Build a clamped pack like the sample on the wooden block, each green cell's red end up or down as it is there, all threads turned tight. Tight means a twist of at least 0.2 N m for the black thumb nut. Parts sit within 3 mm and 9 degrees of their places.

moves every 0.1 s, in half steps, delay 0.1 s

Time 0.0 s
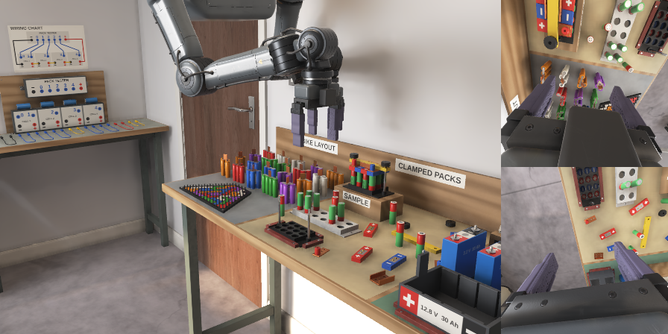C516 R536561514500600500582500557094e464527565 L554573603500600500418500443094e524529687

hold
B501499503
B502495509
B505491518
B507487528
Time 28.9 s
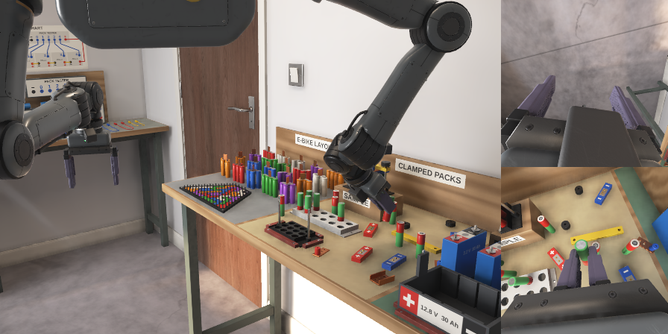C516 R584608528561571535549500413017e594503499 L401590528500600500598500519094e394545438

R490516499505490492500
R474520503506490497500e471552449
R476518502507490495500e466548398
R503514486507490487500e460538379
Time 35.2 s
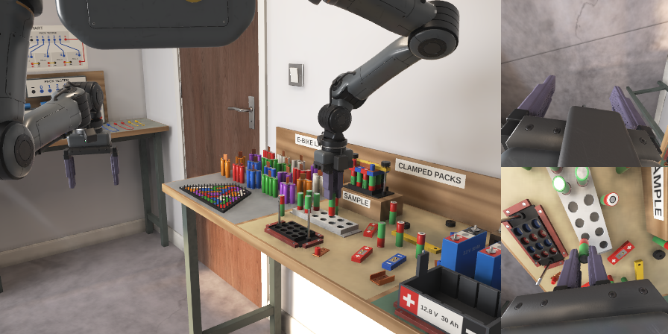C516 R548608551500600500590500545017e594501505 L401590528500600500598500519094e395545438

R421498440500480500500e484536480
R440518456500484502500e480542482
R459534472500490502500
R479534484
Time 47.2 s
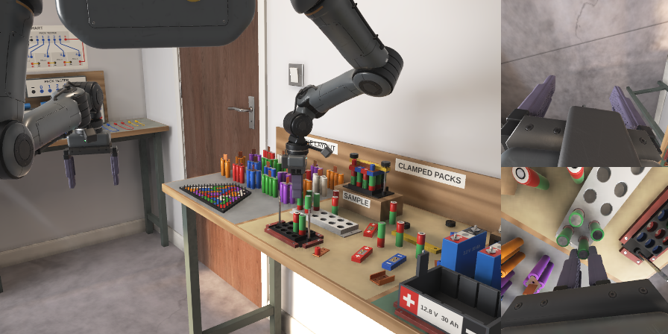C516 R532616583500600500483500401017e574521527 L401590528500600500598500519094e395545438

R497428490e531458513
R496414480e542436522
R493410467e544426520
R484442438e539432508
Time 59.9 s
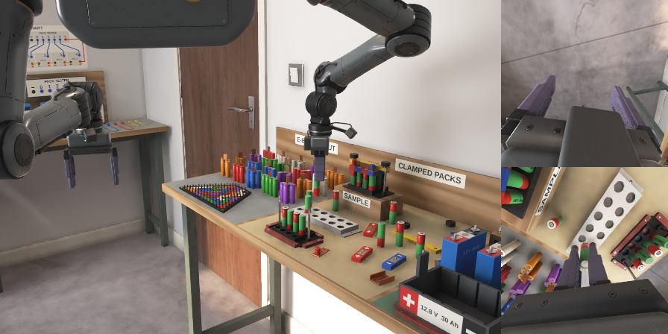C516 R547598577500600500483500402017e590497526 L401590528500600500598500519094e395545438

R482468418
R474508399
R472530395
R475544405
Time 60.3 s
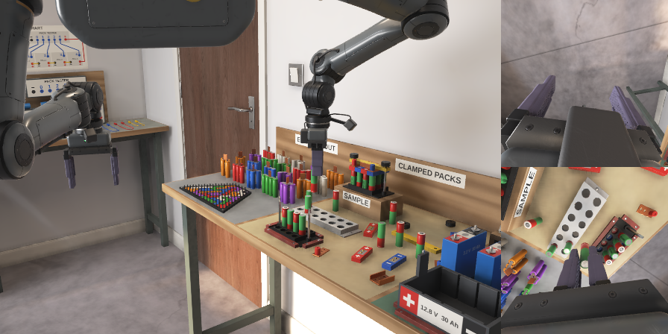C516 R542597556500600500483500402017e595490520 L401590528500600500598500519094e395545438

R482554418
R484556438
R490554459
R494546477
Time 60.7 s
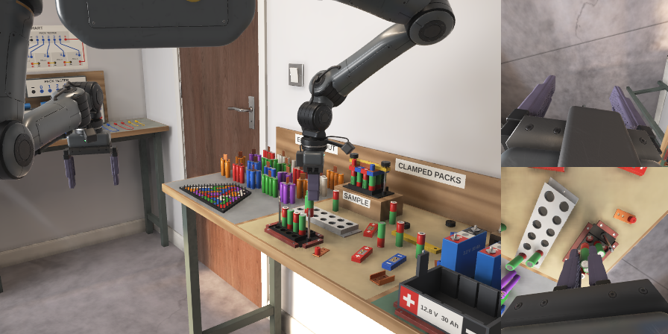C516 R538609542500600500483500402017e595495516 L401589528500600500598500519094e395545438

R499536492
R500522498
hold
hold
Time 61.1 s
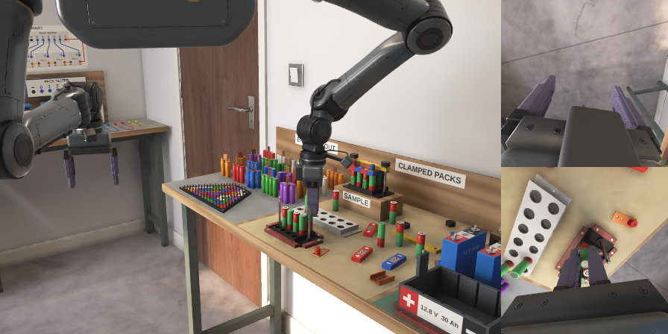C516 R538614541500600500483500401017e594498516 L401590528500600500598500519094e394545438

R500500502
hold
R500502500
R498508500e497502506
R498514500
R498514500
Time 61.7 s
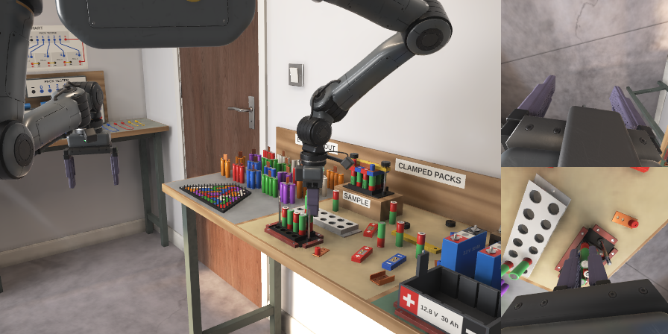C516 R538616541500600500483500402017e593499516 L401589528500600500598500519094e394545438

R500514498
R500516500
R500512500
hold
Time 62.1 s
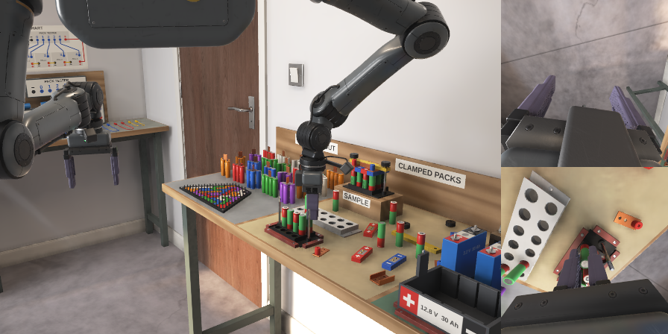C516 R538619541500600500483500402017e592501516 L401590528500600500598500519094e394545438

hold
R500504498500500500510
R500504498500500500507
hold
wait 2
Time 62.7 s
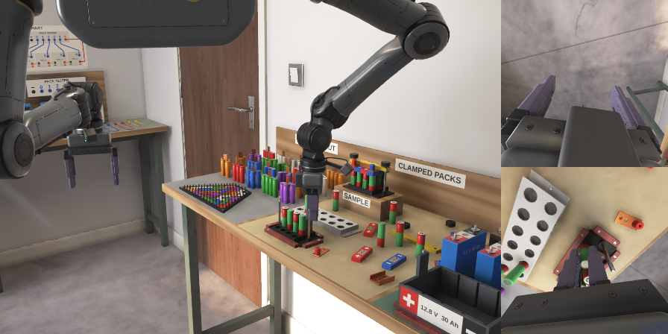C516 R538619541500600500483500401021e592501516 L401590528500600500598500519094e395545438

hold
R500490502
R500472500
R508454499500494500505
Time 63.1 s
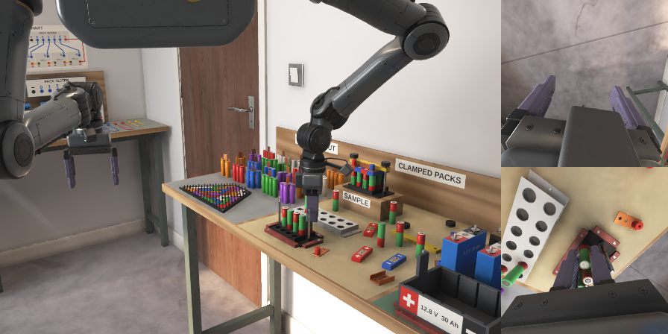C516 R538618541500600500483500402024e593500516 L401589528500600500598500519094e395545438

R520438496500484500500
R547438491500464500500
R580454484500436500500
R601472478500416500500
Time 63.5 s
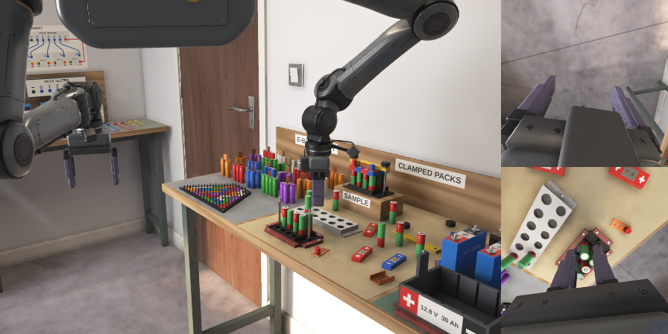C516 R546605539500600500504500400029e598482515 L401589528500600500598500519094e395545438

R607488474500410500500
R609500474500408500500
R609506476500408500500
R607512478500410500500
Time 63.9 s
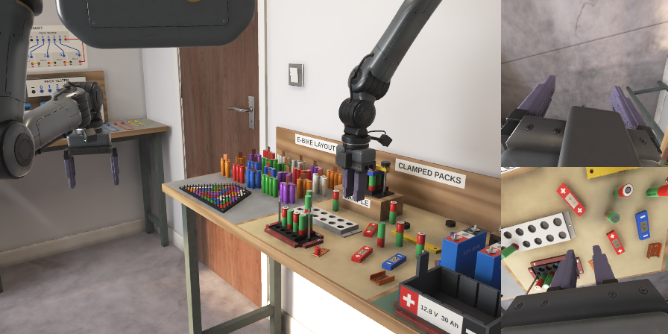C516 R570603534500600500567500426029e600466514 L401590528500600500598500519094e395545438

R599520477500416500500
R580532482500430500500
R557542488500450500500
R533536491500472500500
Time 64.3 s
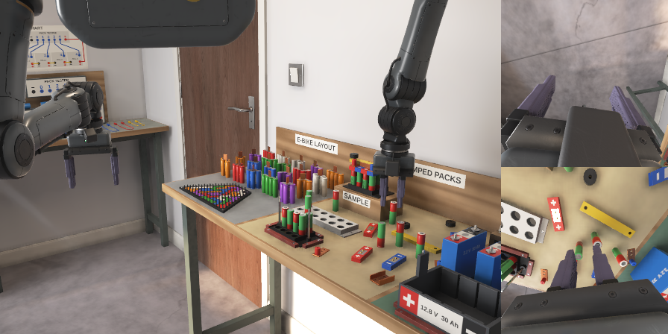C516 R590609530500600500597500475029e600467514 L401590528500600500598500519094e395545438

R513518495500490500500
R502504500
hold
R498500500500500500500
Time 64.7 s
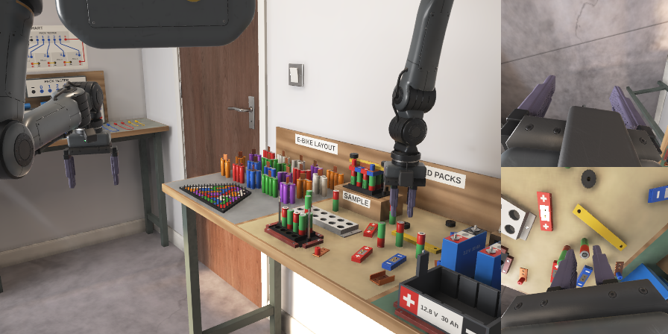C516 R592612529500600500598500483029e600469514 L401589528500600500598500519094e394545438

R500506500
R500520500
R498530500
R498534500
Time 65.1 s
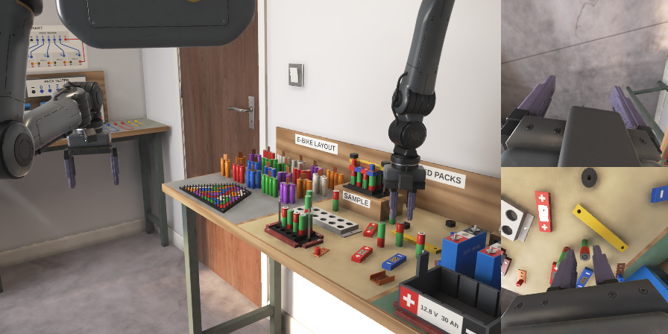C516 R592616529500600500598500483029e600473513 L401590528500600500598500519094e394545438

R500526500500500500480
R500512500
hold
hold
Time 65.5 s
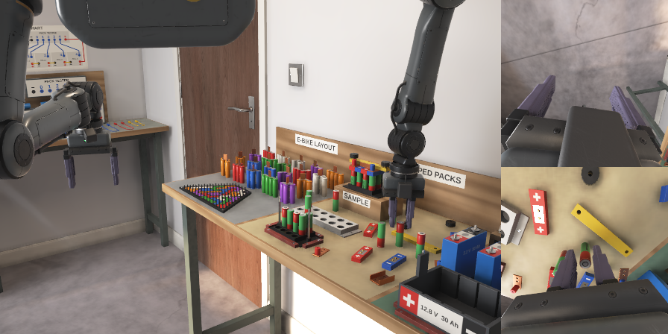C516 R592620529500600500598500483019e600476512 L401589528500600500598500519094e394545438

hold
hold
R500490500
R500470500
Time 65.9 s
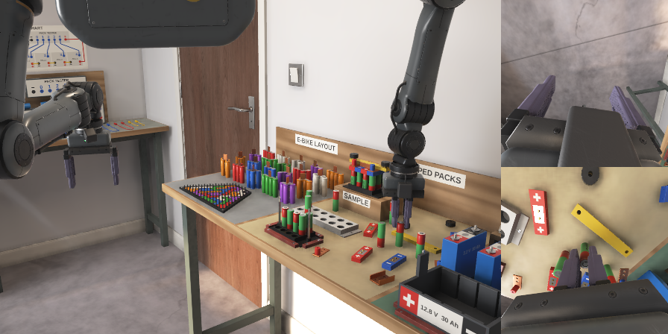C516 R592619529500600500598500483017e600476513 L401590528500600500598500519094e394545438

R498448502
R491430505
R479414508
R467402511
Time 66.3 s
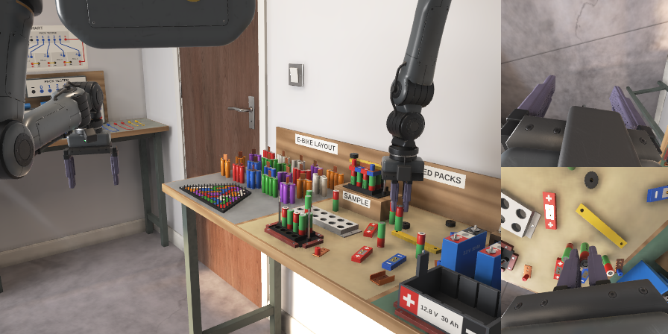C516 R590604530500600500598500483017e600460515 L401590528500600500598500519094e395545438

R446412519
R417440528
R396468534
R388486537
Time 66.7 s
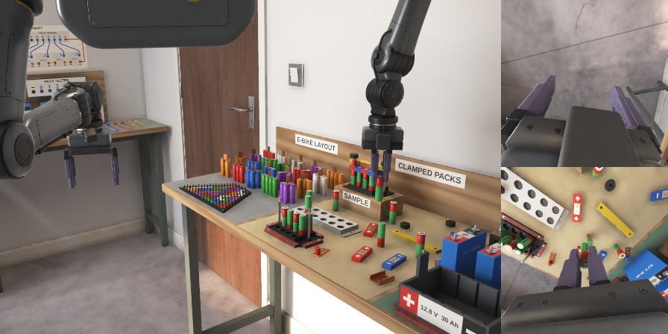C516 R573589535500600500598500483017e598451516 L401590528500600500598500519094e394545438

R386496537
R386500537
R388512537
R394528536
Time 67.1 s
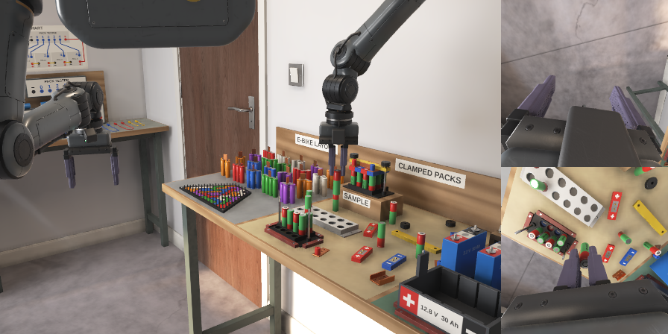C516 R547590544500600500598500483017e600473516 L401590528500600500598500519094e394545438

R413550530
R444574519e465612511
R471584507
R488574503
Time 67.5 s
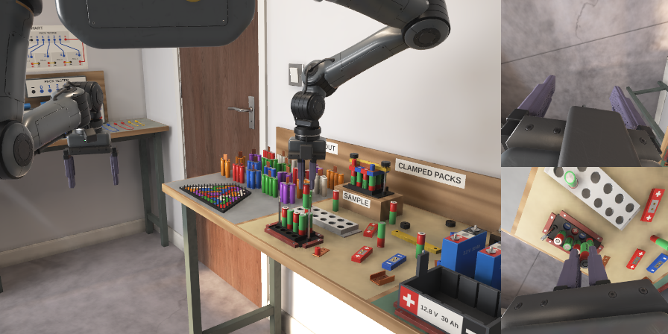C516 R534605548500600499598500483017e592500518 L401589528500600500598500519094e394545438

R496558500
R500540500
R500522500
hold
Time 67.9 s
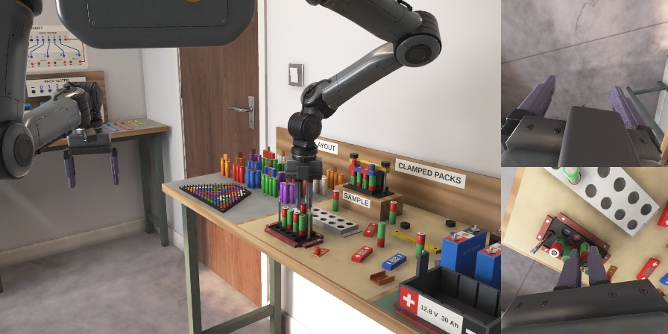C516 R533614548500600500598500483017e590506517 L401589528500600500598500519094e394545438

hold
hold
R502504498
R502510498
R502514498
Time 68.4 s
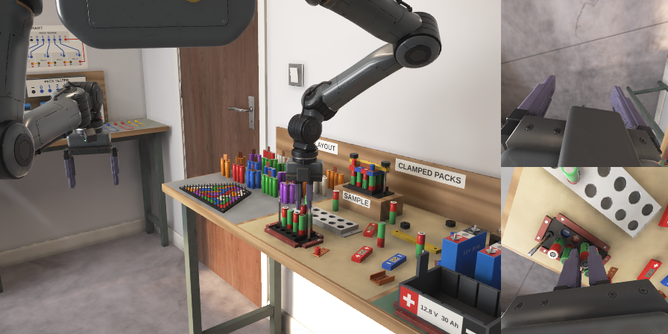C516 R533615548500600500598500483017e590506517 L401590528500600500598500519094e395545438

R500514500
R500516500
R500514500
R500508500
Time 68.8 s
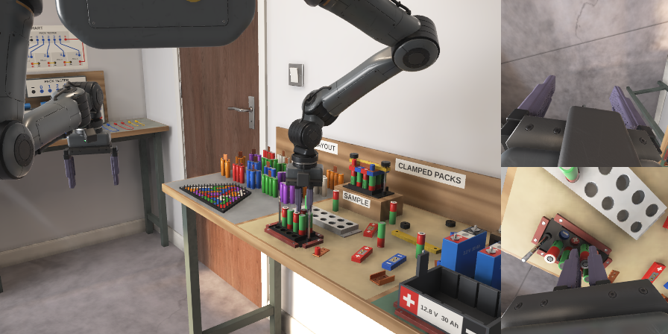C516 R533619548500600500598500483017e589508516 L401590528500600500598500519094e394545438

hold
hold
R500502500502500500510
R500502500502500500507
hold
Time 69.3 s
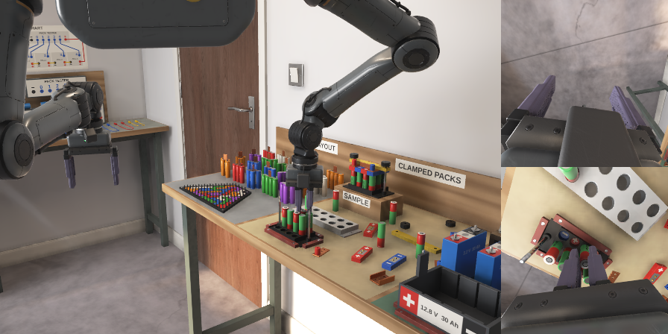C516 R533619548500600500598500483018e589508516 L401590527500600500598500519094e394545438

hold
R500500498
hold
R500490500
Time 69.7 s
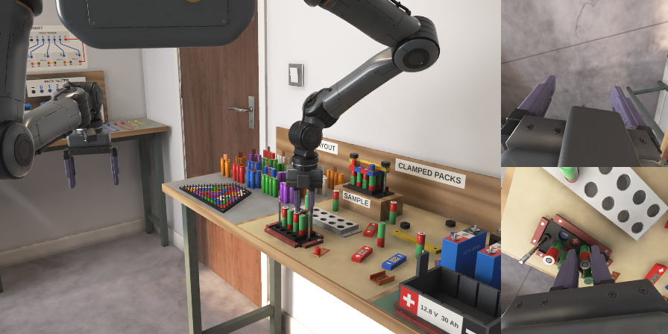C516 R533619548500600500598500483024e589508516 L401590528500600500598500519094e395545438

R500474500
R503464512500500500505
R507462531
R510468557
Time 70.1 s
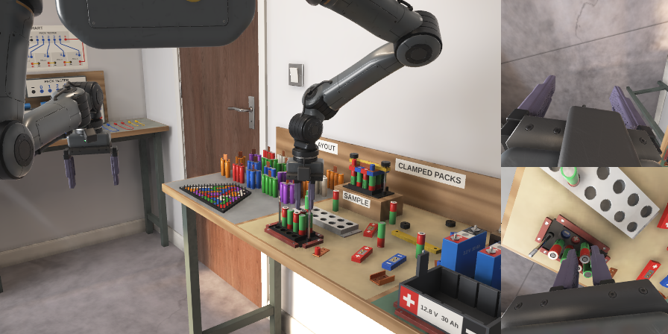C516 R534612551500600501598500483024e590504518 L401590527500600500598500519094e395545438

R516480580
R518492588
R516498584
R515504572
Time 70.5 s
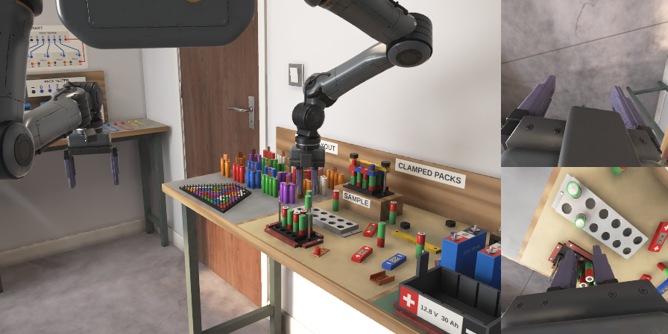C516 R538609569500600500598500483029e586507524 L401590528500600500598500519094e394545438

R512510559
R508510539
R502506516
hold
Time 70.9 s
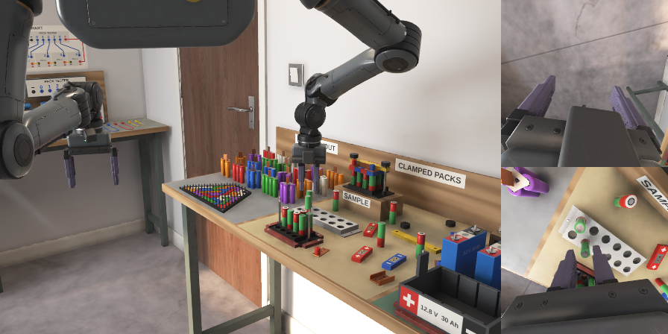C516 R539611578500600500598500483029e583510528 L401589528500600500598500519094e394545438

hold
hold
R502514498
R500528498
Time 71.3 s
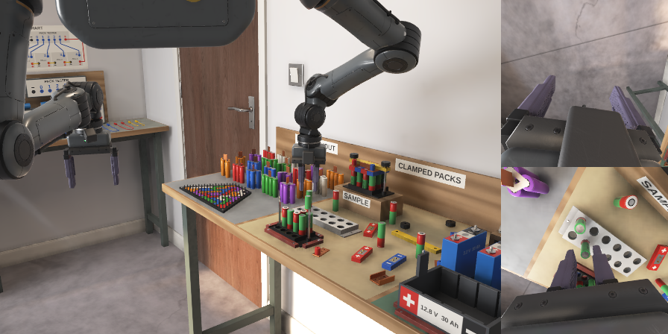C516 R540612578500600500598500483029e583510527 L401590528500600500598500519094e394545438

R498534498
R498532500
R502520498
hold
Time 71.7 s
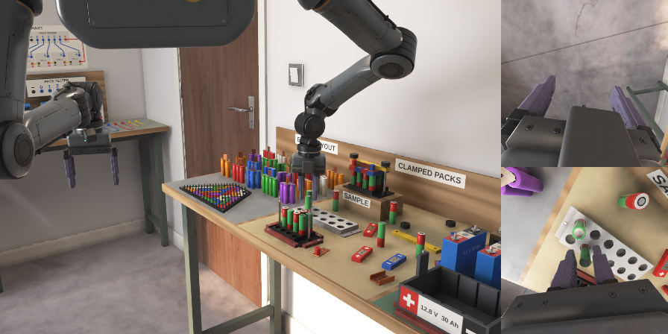C516 R539619578500600500598500483029e581513527 L401589528500600500598500519094e394545438

hold
R498500502500500500480
hold
R500500500
hold
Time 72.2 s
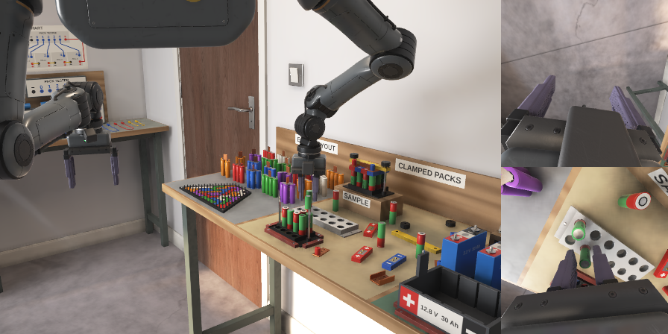C516 R539619578500600500598500483027e581513527 L401590528500600500598500519094e394545438

hold
hold
R500496500
R500480500
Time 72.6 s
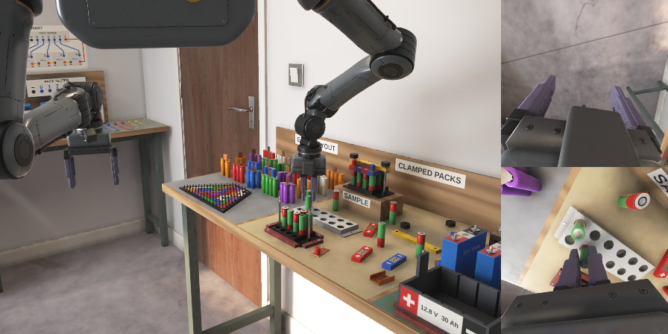C516 R539619578500600500598500483017e581513527 L401590528500600500598500519094e395545438

R498462496
R491454473
R477458446
R468474420
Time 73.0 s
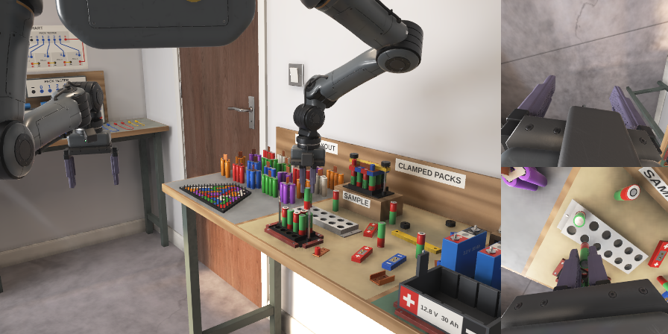C516 R537610572500600501598500483017e585508525 L401590528500600500598500519094e395545438

R465492408
R468510418
R476520439
R485526468
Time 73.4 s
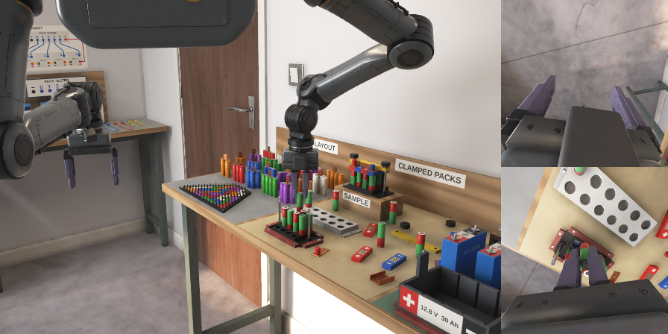C516 R530611554500600500598500483017e588507520 L401590527500600500598500519094e395545438

R497526490
R502514500
R500504500
hold
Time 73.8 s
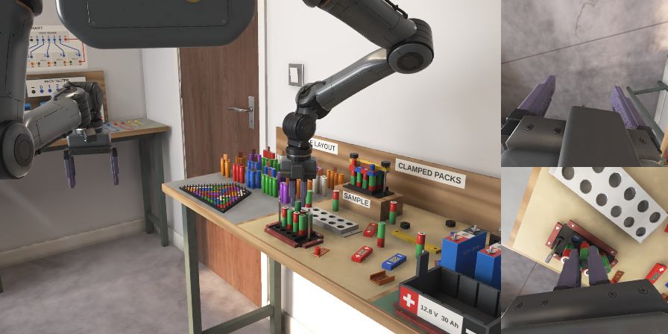C516 R530614553500600500598500483017e587509519 L401589528500600500598500519094e395545438

R500500500
hold
R502506500
R502512500
R500514500
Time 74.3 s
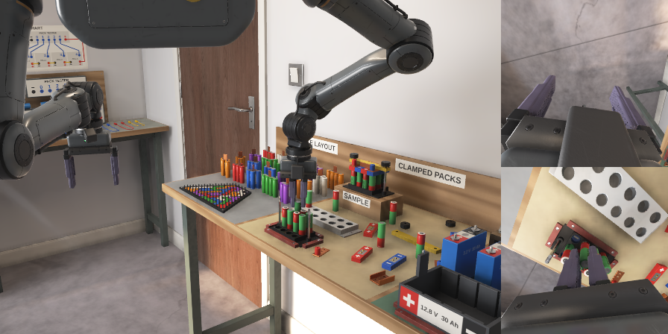C516 R530615553500600500598500483017e587509519 L401590528500600500598500519094e394545438

R498514500
R500514500
R500514500
hold
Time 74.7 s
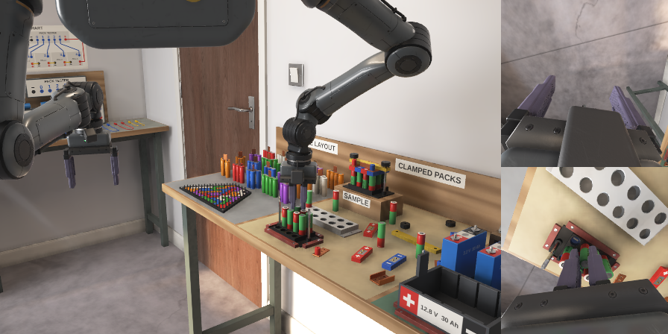C516 R530618553500600500598500483017e586511519 L401590528500600500598500519094e394545438

R500502500
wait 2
R500502500500500498510
R500502500500500498507
R500500500500500500500
